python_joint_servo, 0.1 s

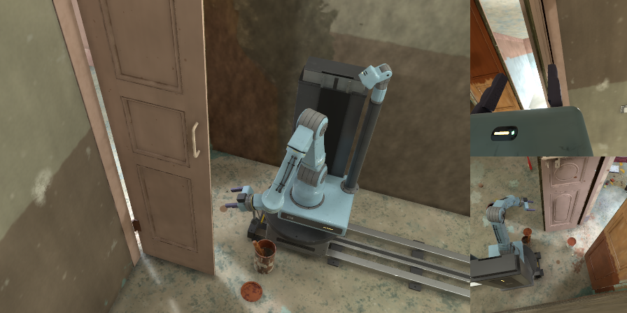R joints 12 11 -4 127 -103 67 114, 419 -271 664, 6 -89 -45, 100 6 1, 72. Torso joints 64. Base. Camera 1454 95 2147, -64 -21 -74, -33 95 1
arm.servo_j([0.212, 0.199, -0.075, 2.214, -1.796, 1.162, 1.994])
arm.gripper.move(0.072)
torso.move(0.064)
base.move(0.000, 0.000, 0.000)

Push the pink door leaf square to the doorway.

finish()
